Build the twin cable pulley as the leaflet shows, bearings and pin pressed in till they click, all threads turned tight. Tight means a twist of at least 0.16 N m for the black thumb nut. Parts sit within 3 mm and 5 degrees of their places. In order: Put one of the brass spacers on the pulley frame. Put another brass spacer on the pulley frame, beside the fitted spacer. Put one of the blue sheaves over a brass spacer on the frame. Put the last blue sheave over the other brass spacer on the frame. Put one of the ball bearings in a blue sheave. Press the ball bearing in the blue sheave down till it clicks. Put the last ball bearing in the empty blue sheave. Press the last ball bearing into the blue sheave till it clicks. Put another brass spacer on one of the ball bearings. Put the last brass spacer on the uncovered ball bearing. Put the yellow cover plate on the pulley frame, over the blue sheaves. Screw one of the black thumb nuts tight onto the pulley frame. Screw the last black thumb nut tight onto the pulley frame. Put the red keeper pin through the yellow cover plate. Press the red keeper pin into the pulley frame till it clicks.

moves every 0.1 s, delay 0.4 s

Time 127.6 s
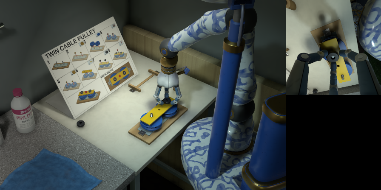C539 R526763564500600500512500401034t500475645i521513646m478513646e578650527

Rt500498501i502500500
Rt500500501i499499500m501499500
R500500500t500503501i497498501m503498501
R500501500500501500500
R500501500500508500500t500505500i496498500m504498500
R500500500500519500500t500502499i497498498m503498498
R500500500500535500500t500506497i492495496m508495496
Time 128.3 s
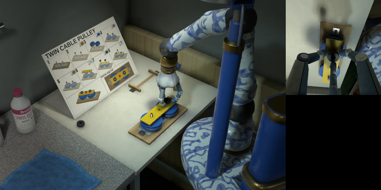C539 R526763564500600500550500413036t500474646i523513646m477513646e578650527

R500500500500549500500t500508496i490495495m509495495
R500499500500555500500t500509496i488495494m510494495
R500499499500557500500t500510496i486494494m511494495
R500499499500558500500t500512495i485493493m513493494
R501499499500557500500t500513494i484492492m514492492
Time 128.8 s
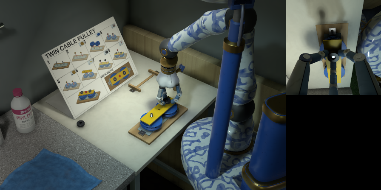C539 R526763564500600500522500403028t500477646i520510646m482510646e578651528

R500499499500557500500t500514494i484492492m516491492
R500499499500557499500
R500499499500557499500
R500499499500556500500
R500499499500557500500
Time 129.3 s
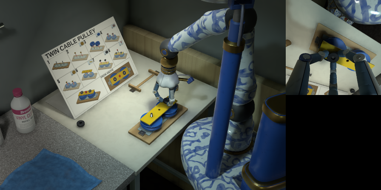C539 R526763564500600500426500432026t500478646i518510645m482510645e578650527

R500499499500557500500
R500499499500557500500
R500499499500557500500
R500499499500557500500
R500499499500556500500
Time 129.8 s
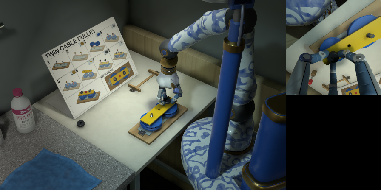C539 R526764565500600501405500531025t500479646i517511645m482510646e578651528

R500499499500557500500
R500499499500557500500i485489491m517491490
R500499499500557501500
R499499499500557501500
R499499499500557500500
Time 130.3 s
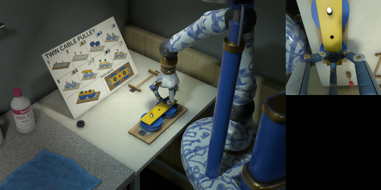C539 R526764564500600500481500598025t500479646i518511646m482510646e578651527

R499499499500553500500i483491491m515489491
R499499499500533500500
R499499500500512500500
hold
hold
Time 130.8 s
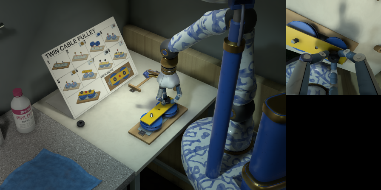C539 R526764564500600500570500572025t500480646i519510646m483511645e578651527

Rt500509496i487493494m512492494
R500498499500498500500t500503499i495497498m504497498
R500498499500491500500t500499500i501500500m499500500
R500498500500481500500t500499500i501500500m499501500
R500499500500464500500t500498500i501500500m499501500
R500499500500449500500t500498500i502500500m499501500
